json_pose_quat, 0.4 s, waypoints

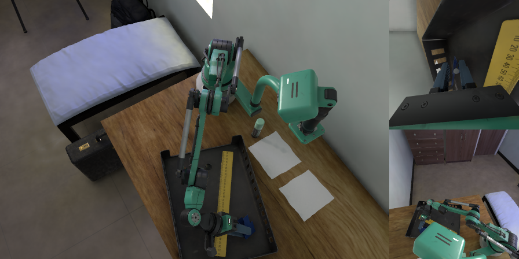R 200 443 42, -63 50 -59, 58 -21 -79, 18. Camera 371 471 938, -22 -37 -91, -86 51 0
{"arm": {"position": [0.200, 0.443, 0.042], "rotation": [0.425, -0.761, -0.465, 0.153], "gripper": 0.018}}

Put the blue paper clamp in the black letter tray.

{"arm": {"position": [0.206, 0.441, 0.042], "rotation": [0.425, -0.762, -0.465, 0.153], "gripper": 0.023}}
